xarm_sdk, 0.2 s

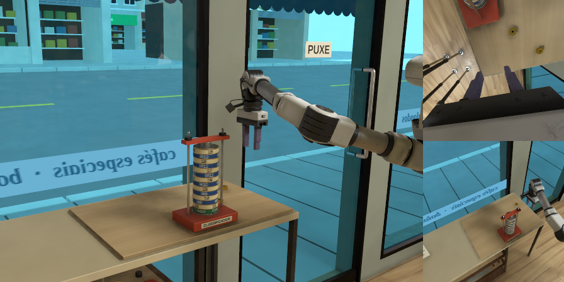R 751 240 243, -1 0 -100, 100 -1 -1, 46. Base. Camera -391 1246 583, 79 -58 -21, -59 -81 1
arm.set_servo_cartesian([751.1, 240.4, 242.7, -179.6, 0.0, 89.5])
arm.set_gripper_position(359)
base.move(0.0, 0.0, 0.0)

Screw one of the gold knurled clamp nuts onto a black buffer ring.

arm.set_servo_cartesian([780.1, 257.7, 193.7, -180.0, -0.1, 89.5])
base.move(0.1, 0.1, 0.0)
